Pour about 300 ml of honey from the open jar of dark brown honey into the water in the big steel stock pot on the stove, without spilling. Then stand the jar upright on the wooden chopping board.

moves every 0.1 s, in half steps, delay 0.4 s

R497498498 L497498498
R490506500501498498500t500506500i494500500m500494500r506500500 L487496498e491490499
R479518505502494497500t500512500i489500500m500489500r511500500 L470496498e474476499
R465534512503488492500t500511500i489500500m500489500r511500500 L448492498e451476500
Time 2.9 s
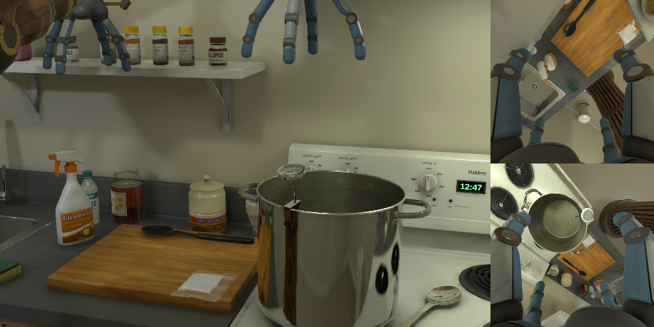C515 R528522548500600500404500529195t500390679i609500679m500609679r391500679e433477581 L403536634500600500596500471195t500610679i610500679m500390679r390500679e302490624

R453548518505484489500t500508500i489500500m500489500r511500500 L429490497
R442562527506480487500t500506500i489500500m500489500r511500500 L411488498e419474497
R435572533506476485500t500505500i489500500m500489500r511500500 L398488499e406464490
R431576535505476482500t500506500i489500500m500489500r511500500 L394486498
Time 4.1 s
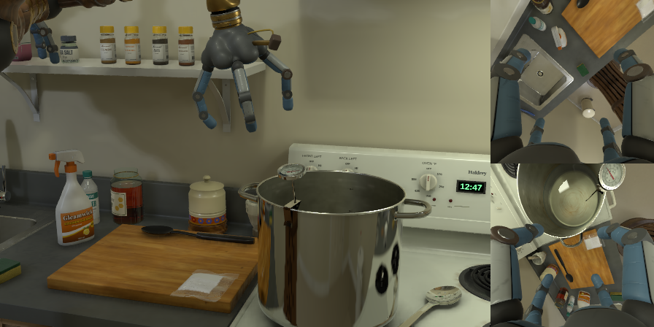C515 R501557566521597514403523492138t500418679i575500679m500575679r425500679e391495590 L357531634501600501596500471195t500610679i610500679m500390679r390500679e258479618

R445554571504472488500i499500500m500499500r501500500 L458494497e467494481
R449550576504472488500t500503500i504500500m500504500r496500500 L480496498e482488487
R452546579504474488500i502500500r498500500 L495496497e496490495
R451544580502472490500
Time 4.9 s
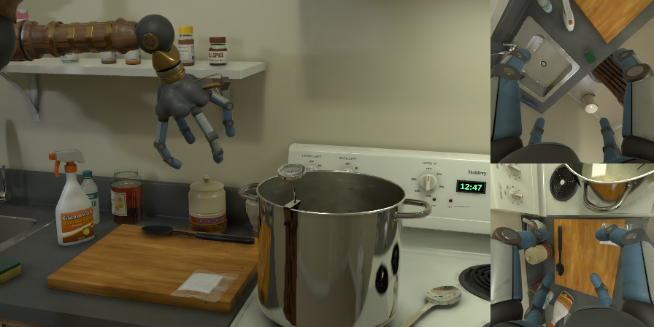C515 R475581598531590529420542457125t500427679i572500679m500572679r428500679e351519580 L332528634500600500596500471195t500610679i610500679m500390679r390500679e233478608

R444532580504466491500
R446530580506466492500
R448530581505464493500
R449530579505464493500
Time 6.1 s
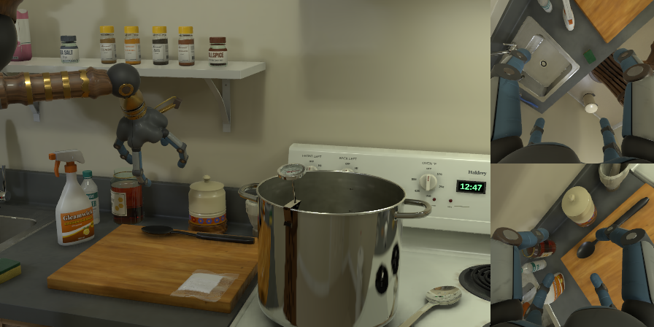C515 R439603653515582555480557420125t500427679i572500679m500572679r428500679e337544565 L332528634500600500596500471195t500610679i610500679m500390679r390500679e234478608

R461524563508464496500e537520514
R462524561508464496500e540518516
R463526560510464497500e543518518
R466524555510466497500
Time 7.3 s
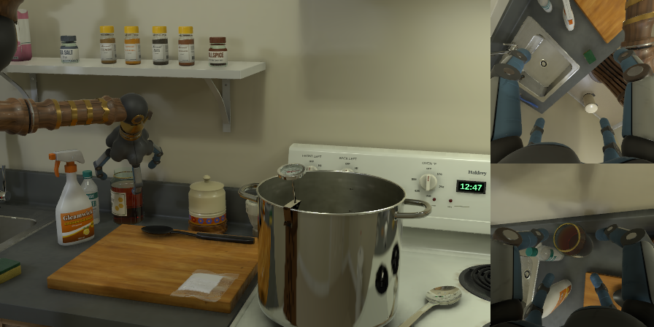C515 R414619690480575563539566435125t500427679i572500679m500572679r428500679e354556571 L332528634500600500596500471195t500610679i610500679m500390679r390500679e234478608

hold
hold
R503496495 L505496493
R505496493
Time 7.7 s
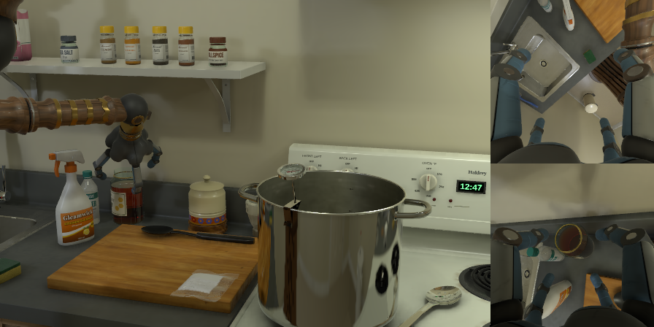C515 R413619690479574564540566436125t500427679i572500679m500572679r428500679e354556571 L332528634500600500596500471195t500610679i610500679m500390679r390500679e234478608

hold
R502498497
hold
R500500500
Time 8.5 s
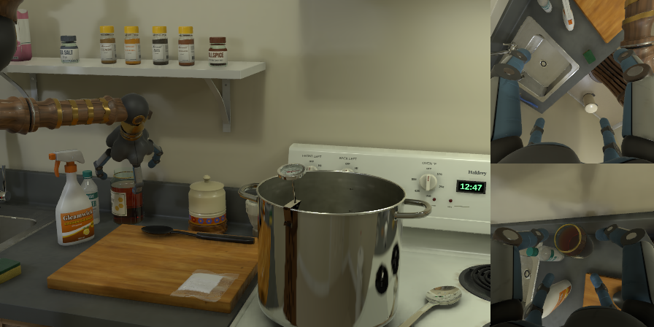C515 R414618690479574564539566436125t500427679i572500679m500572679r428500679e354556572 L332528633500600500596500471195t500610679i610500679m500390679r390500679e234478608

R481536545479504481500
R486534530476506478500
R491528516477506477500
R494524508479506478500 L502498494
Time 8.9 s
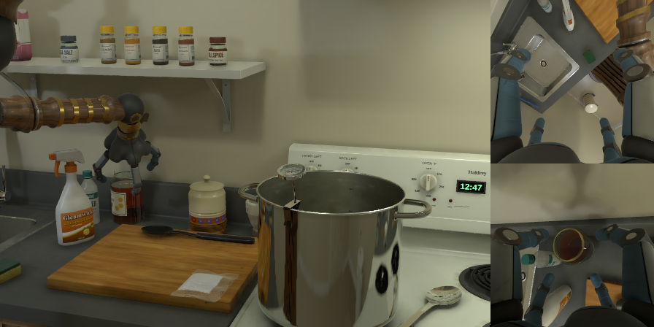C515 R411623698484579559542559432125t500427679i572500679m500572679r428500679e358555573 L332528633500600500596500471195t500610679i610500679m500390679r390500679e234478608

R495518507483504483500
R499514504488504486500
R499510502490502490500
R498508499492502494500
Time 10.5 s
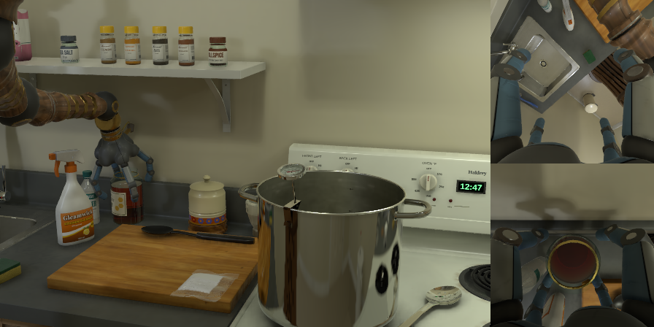C515 R408636705510594533548524416125t500427679i572500679m500572679r428500679e375551581 L332528633500600500596500471195t500610679i610500679m500390679r390500679e234478608

Rt500505500i495500500m500495500r505500500
hold
Rt500505500i495500500m500495500r505500500
Rt500505500i495500500m500495500r505500500
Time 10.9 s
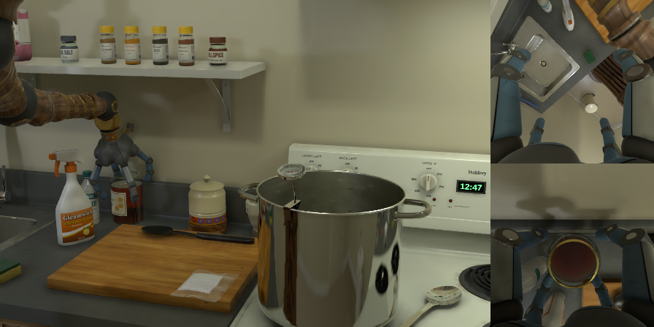C515 R408636705510594533548524416125t500427679i572500679m500572679r428500679e375551581 L332528633500600500596500471195t500610679i610500679m500390679r390500679e234478608

Rt500505500i495500500m500495500r505500500
Rt500505500i495500500m500495500r505500500
Rt500505500i495500500m500495500r505500500
Rt500505500i495500500m500495500r505500500
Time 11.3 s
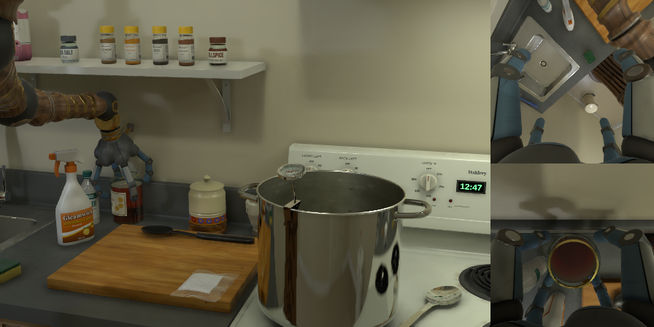C515 R408636705510594533548524416115t500433679i567500679m500567679r433500679e375551581 L332528633500600500596500471195t500610679i610500679m500390679r390500679e234478608

Rt500505500i499500500m500495500r505500500
Rt500506500i501500500m500495500r505500500
Rt500501500m500495500r505500500
Rm500501500r505500500
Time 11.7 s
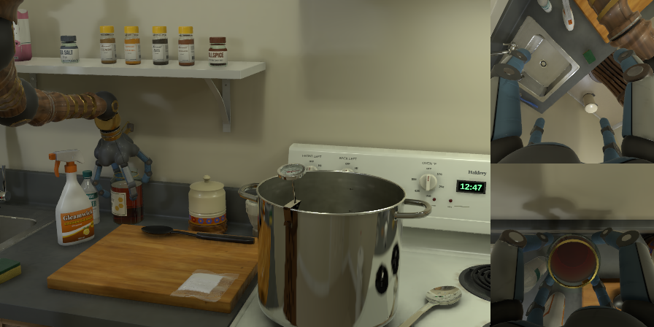C515 R408636705510594533548524416103t500439679i562500679m500562679r439500679e375551581 L332528633500600500596500471195t500610679i610500679m500390679r390500679e234478608

Rt500505499i494500499m500495499r505500499
Rt500516496i480500496m500481495r518500495
Rt500524493i467500491m499468490r530500490
Rt500526491i464500489m499465488r533500488
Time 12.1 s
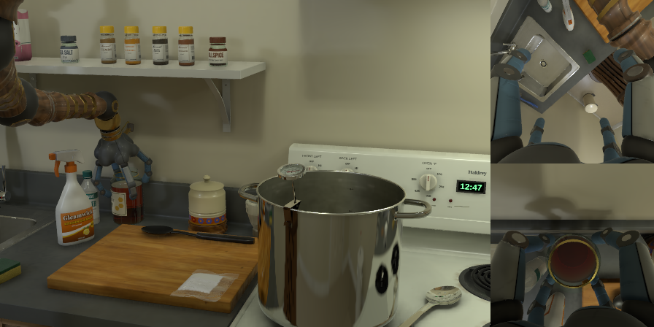C515 R408636705510594533548524416097t500442679i563500679m500558679r443500679e375551581 L332528633500600500596500471195t500610679i610500679m500390679r390500679e234478608

R505492486504500501500
R510486475509500504500
R517480463513500506500i466499489m500467489
R523472453516500509500i466498489r533501488
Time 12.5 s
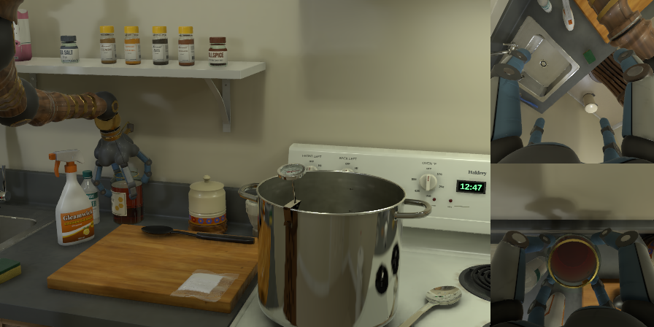C515 R408636705510594533548524416093t500444679i560500679m500556678r446500678e375551581 L332528633500600500596500471195t500610679i610500679m500390679r390500679e234478608

R527462448519500508500m501465488
R531444439522500511500
R531444436524502512500
R526456445520502509500
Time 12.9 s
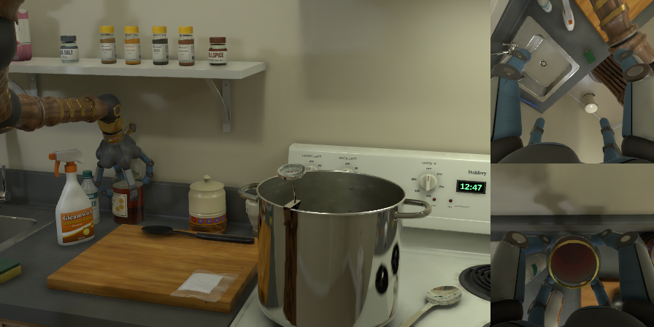C515 R410635701507592539548532418093t500445678i560502678m499557679r446500678e366554577 L332528634500600500596500471195t500610679i610500679m500390679r390500679e234478608

R519470462515500506500i466496490
R511480481
hold
hold
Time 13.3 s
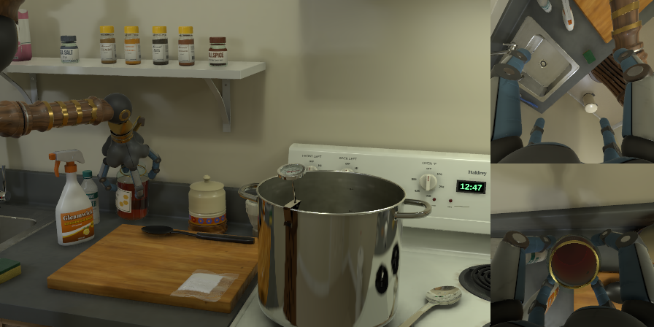C515 R417627689500584554544548424093t500445678i560502678m500557679r446501678e353558570 L333528633500600500596500471195t500610679i610500679m500390679r390500679e234478608

hold
Rt500523493i466495489m502464487r533500488
hold
R506484485
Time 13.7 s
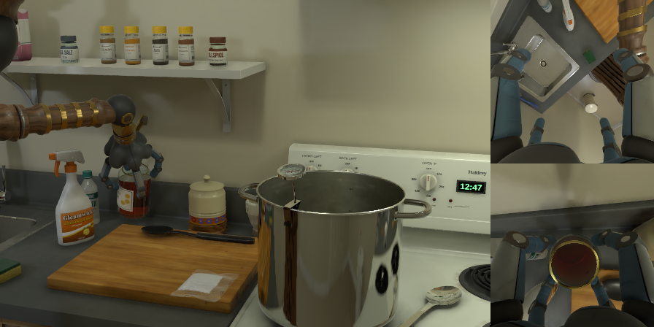C515 R418625686498582557543552426093t500445678i560502678m500558679r446501678e350560567 L333528634500600500596500471195t500610679i610500679m500390679r390500679e234478608

R511480471500502500500
R519472452498504499500
R525462437497504498500
R534454421496504495500
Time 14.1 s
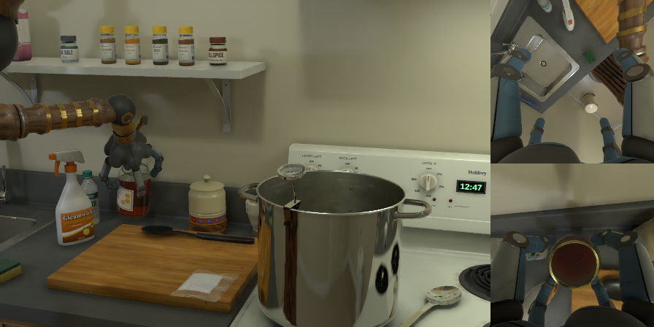C515 R418625686498582557543552426093t500445678i560502678m500557679r446501678e350560567 L332528633500600500596500471195t500610679i610500679m500390679r390500679e234478608

R541450411496506495500
R542448405495508497500e484494491
R544446406493506495500e486490495
R543446408492506494500e490492498
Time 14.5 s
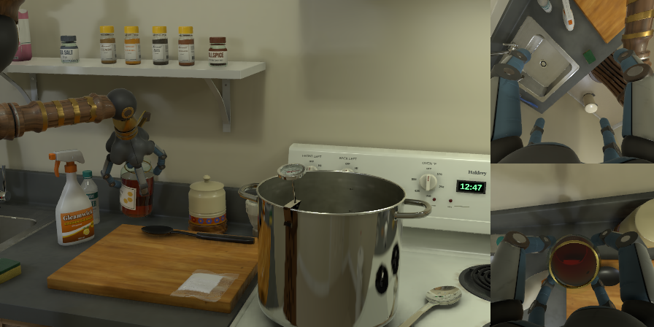C515 R423620676501584555542549424093t500445678i560502678m500557679r446501678e347560565 L333528634500600500596500471195t500610679i610500679m500390679r390500679e234478608

R544446406492508494500e493494500
R543444408493508495500e496492502
R545442409495506494500e501492506
R547440409493506493500i466494489m501464487e506492509
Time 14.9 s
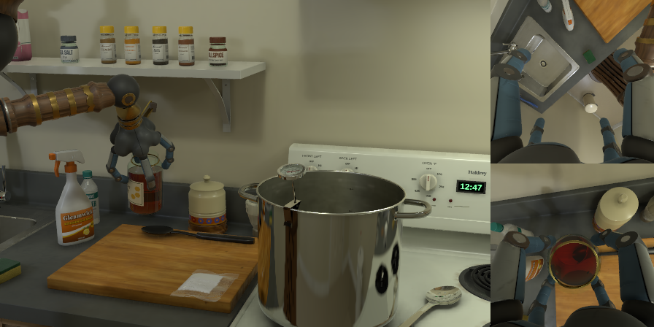C515 R432610656507586551541544420093t500445678i560502678m500557679r446501678e342560562 L333528633500600500596500471195t500610679i610500679m500390679r390500679e234478608

R547440409492508494500e512490514
R548440411492508494500e517488517
R550438415492508494500e519488521
R552438416492508494500e522486525
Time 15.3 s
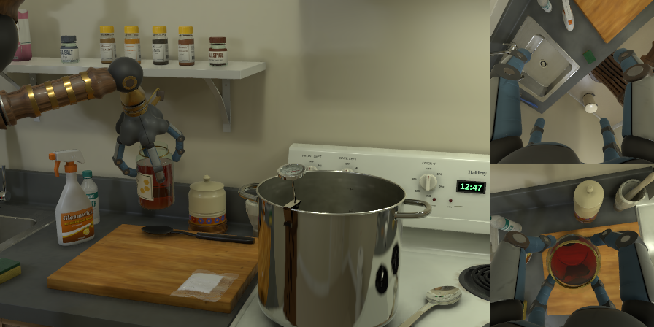C515 R442600638513588546538539416093t500445678i560501678m500557679r446501678e340559561 L333528633500600500596500471195t500610679i610500679m500390679r390500679e234478608

R553436418490508493500e529484528
R555434419490508493500e534484531
R557432423491510491500e540482533
R559432427491510491500e546480535
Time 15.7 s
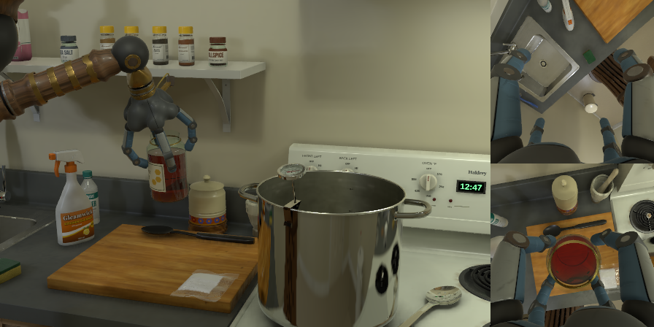C515 R453589620519590540535532412093t500445679i560501678m500557679r446501678e343557564 L333528633500600500596500471195t500610679i610500679m500390679r390500679e234478608

R564430430490510490500e547468538
R568432435487512491500e538438544
R573432439488512489500e546440542
R578436445486514488500e558466536
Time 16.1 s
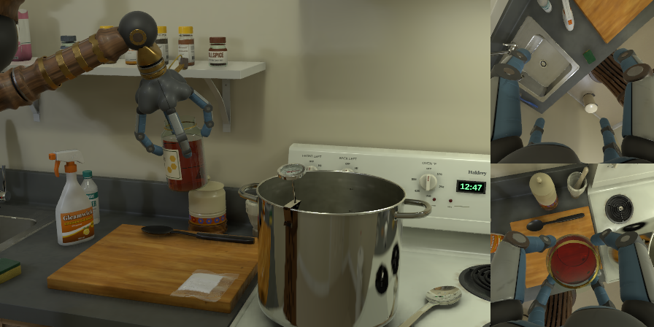C515 R464576604526591533530525408093t500445679i560501678m500557679r446501678e350554570 L333528633500600500596500471195t500610679i610500679m500390679r390500679e234478608

R585442449483516486500e565486529
R588450455483516486500e569494524
R591458454482516485500e571506518
R592468452483518483500e570516512
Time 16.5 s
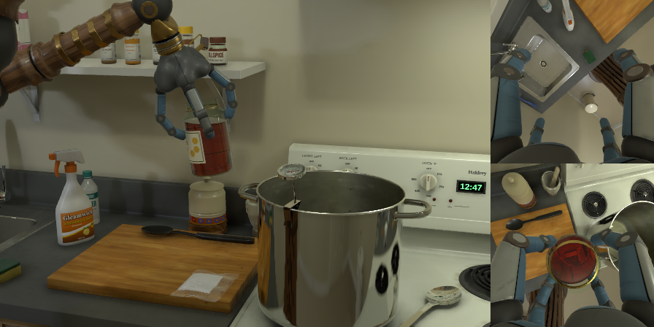C515 R480564590534591523524515404093t500445679i560501678m500557679r446500678e360543579 L333528633500600500596500471195t500610679i610500679m500390679r390500679e233478608

R593478451481518482500i466494489m502465487r533502488e569524507
R593484448481518482500e569526502
R591490444481518482500e566534497
R588496442481516482500e563538493
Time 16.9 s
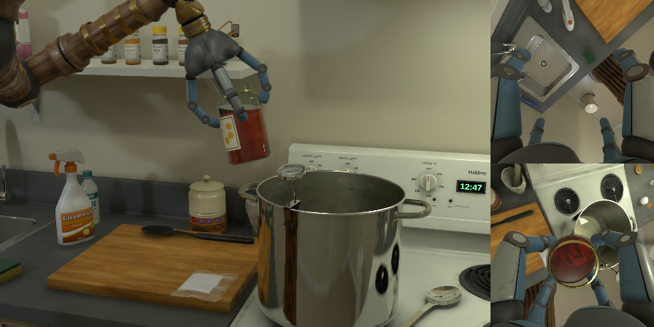C515 R500555581544589506512500401092t500445679i560501678m500557679r446500678e375541585 L333528633500600500596500471195t500610679i610500679m500390679r390500679e233478608

R585500438481516482500
R584502437483516483500
R580504434482516485500
R576504434482516485500
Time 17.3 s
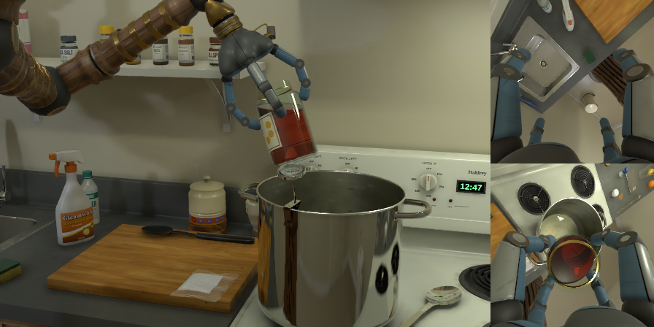C515 R521554569554583487498486401092t500444679i560501678m500556679r446500678e391546586 L333528633500600500596500471195t500610679i610500679m500390679r390500679e233478608

R571506437483514483500i468493489m501468488
R549506454478510482500m500470489
R518508478472504480500
R495506497472500480500t500528491i466499488m499468488r535500487
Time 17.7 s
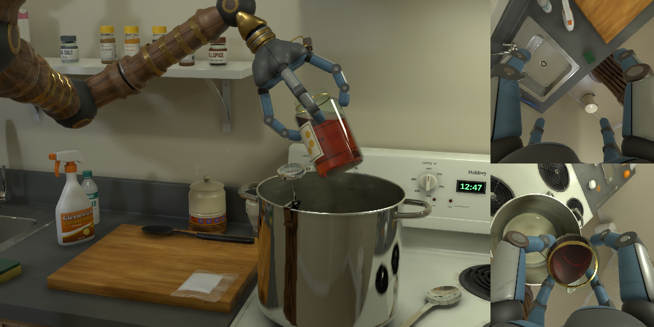C515 R540557555558575470484474405091t500443679i558501679m501554678r446500678e406552584 L333528633500600500596500471195t500610679i610500679m500390679r390500679e233478608

R488504504475498483500
R489504502479498485500
R493506500479500488500
R497506498481500489500
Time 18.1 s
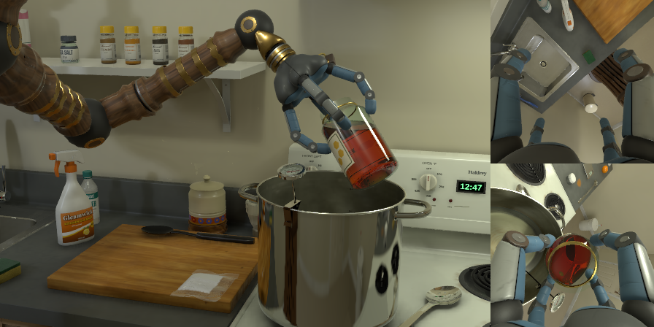C515 R550560547563565457475464410091t500443679i558501679m501553678r446500678e413562579 L334527633500600500596500471195t500610679i610500679m500390679r390500679e233478608

R496508499481500489500
R496508499480500486500
R494508501480500486500
R493508500479500488500
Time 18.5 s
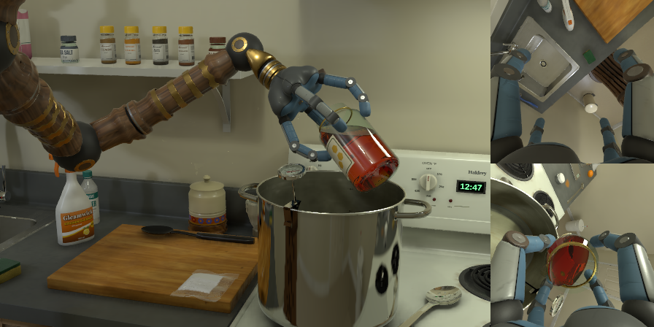C515 R549562547568552449472454416090t500443679i556503678m498553678r444499679e409574572 L333528633500600500596500471195t500610679i610500679m500390679r390500679e233478608

R493508500478500487500
R493502500479500485500
R494492501480500486500
R494488501481500489500
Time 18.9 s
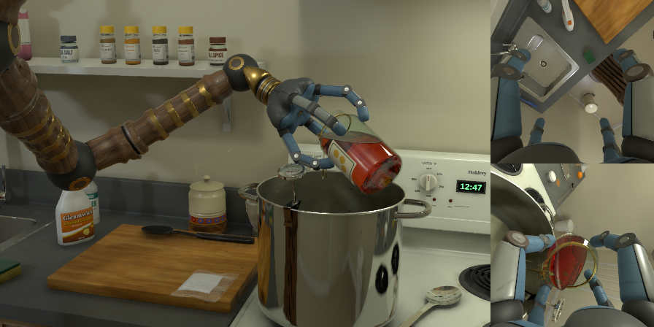C515 R550566548572538442468445423090t500443679i556503678m498553678r444498679e407583566 L333528633500600500596500471195t500610679i610500679m500390679r390500679e234478608

R496488499484500491500
R495490497
hold
hold
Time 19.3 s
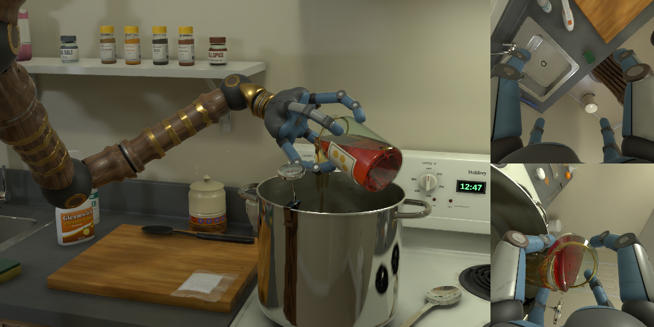C515 R549566548575524438463438431090t500443679i556503678m498553678r444498679e406590559 L333528633500600500596500471195t500610679i610500679m500390679r390500679e233478608

hold
hold
hold
hold
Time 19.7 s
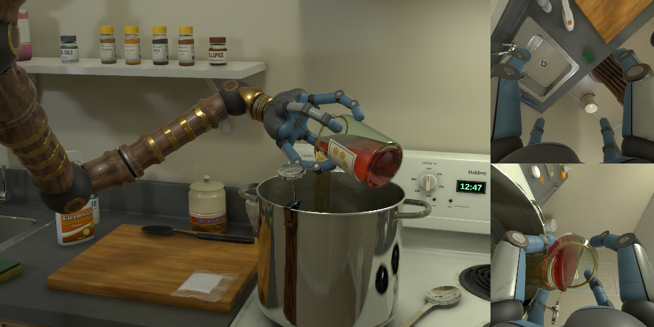C515 R549566548575521437462436433090t500443679i556503678m498553678r444498679e406592557 L333528633500600500596500471195t500610679i610500679m500390679r390500679e234478608

hold
hold
hold
hold
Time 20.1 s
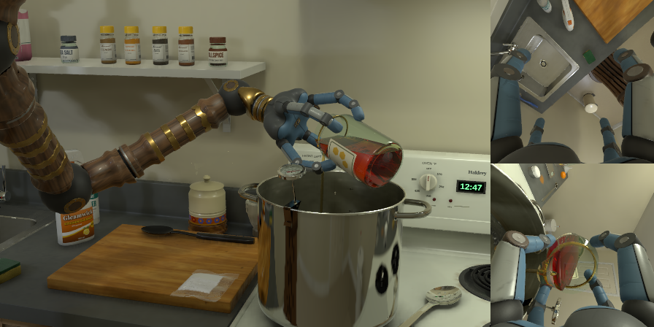C515 R549566548575521437462436433090t500443679i556503678m498553678r444498679e406592557 L333528633500600500596500471195t500610679i610500679m500390679r390500679e234478608

hold
hold
hold
hold
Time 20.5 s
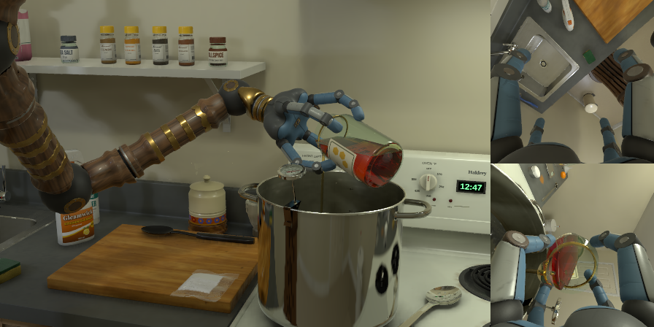C515 R549566548575521437462436433090t500443679i556503678m498553678r444498679e406592557 L333528633500600500596500471195t500610679i610500679m500390679r390500679e234478608

hold
hold
hold
hold
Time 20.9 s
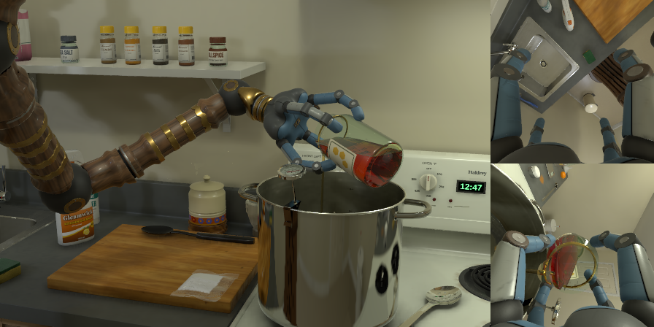C515 R549566548575521437462436433090t500443679i556503678m498553678r444498679e406592557 L333528633500600500596500471195t500610679i610500679m500390679r390500679e234478608

hold
hold
hold
hold
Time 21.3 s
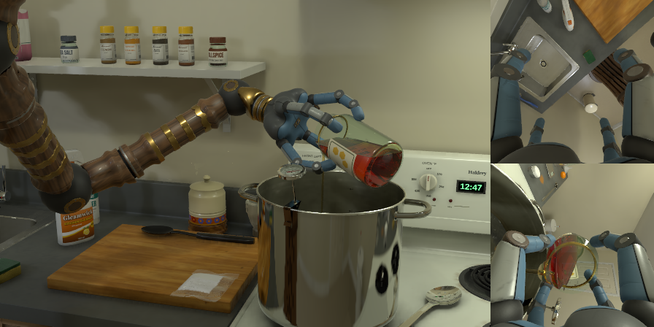C515 R549566548575521437462436433090t500443679i556503678m498553678r444498679e406593557 L333528633500600500596500471195t500610679i610500679m500390679r390500679e234478608

hold
hold
hold
hold
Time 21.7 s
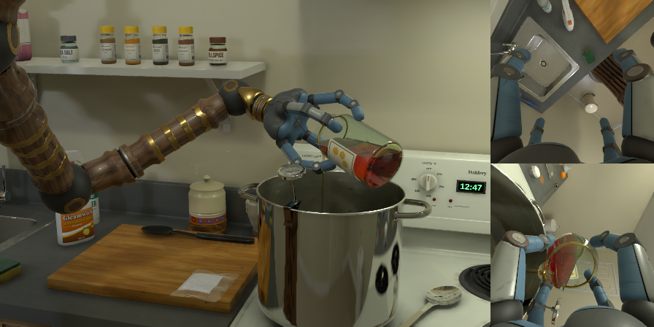C515 R549566548575521437462436433090t500443679i556503678m498553678r444498679e406593557 L333528633500600500596500471195t500610679i610500679m500390679r390500679e234478608

R497496498500500500500
R498496496506500502500
R499492494513500506500
R499486492519500511500
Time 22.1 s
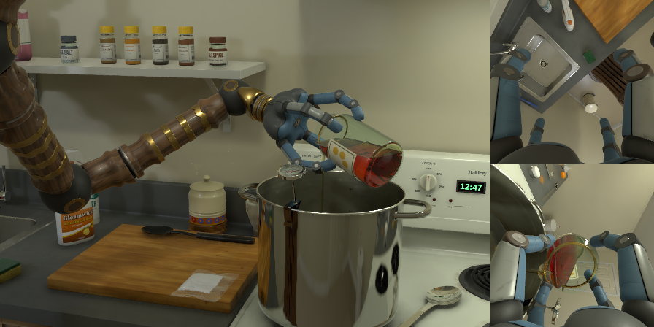C515 R549566548575520437462436433090t500443679i556503678m498553678r444498679e407593557 L333528633500600500596500471195t500610679i610500679m500390679r390500679e234478608

R497476493527500514500e511444547
R499466494528500515500e516432553
R498460496528500515500e520424555
R496464495530500516500e522422552
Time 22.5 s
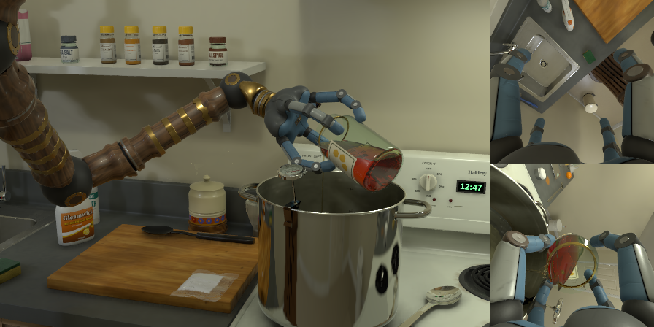C515 R549566548574529439465440428090t500443679i556503678m498553678r444498679e406590560 L333528633500600500596500471195t500610679i610500679m500390679r390500679e234478608

R498466496531500515500
R493470500528500512500
R468474521520500509500
R441476546514500508500
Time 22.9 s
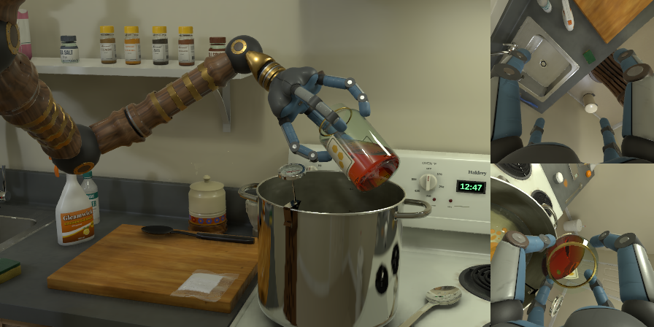C515 R549561547568552449472454416090t500443679i556503678m498553678r444498679e409575571 L333528633500600500596500471195t500610679i610500679m500390679r390500679e233478608

R420476561511500505500
R411478564508502503500
R409478563508502503500
R410480561509502504500e441484505
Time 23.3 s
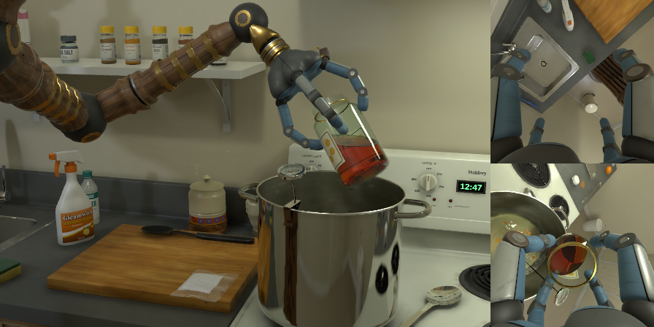C515 R545558551561569462476470408090t500443679i556503678m498553678r444499679e411559580 L333527633500600500596500471195t500610679i610500679m500390679r390500679e233478608

R410484559513502506500e442482503
R409488556513502506500e438480501
R409492553514502508500e438480498
R405498551514502508500e436484494
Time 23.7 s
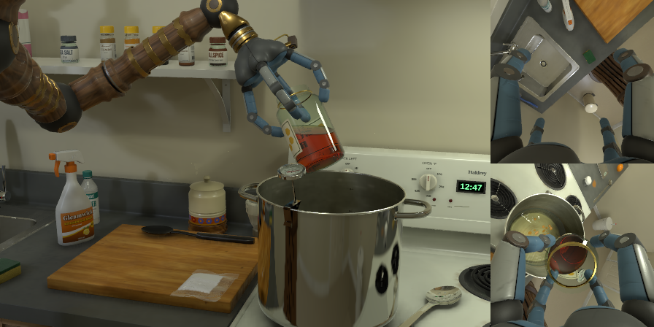C515 R527555565558574467477477406090t500443679i556503678m498553678r444499679e397554583 L333528633500600500596500471195t500610679i610500679m500390679r390500679e234478608

R405506548516502509500e434488490
R406514546518502510500e436494487
R410526542518502510500
R415538538518502510500
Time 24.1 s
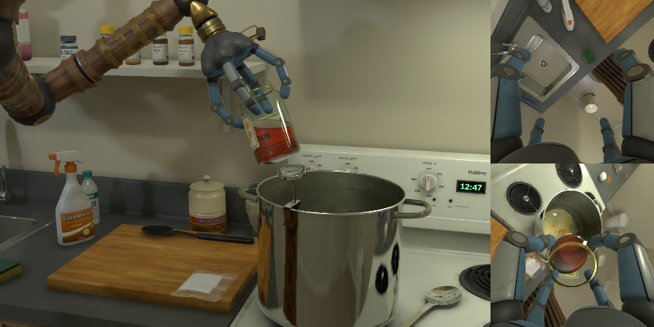C515 R507554578553581476477486404090t500443679i556503678m498553678r444499679e383551583 L333528633500600500596500471195t500610679i610500679m500390679r390500679e234478608

R420550534518502510500
R425558533518502510500
R430566529516500509500
R435572530514500508500
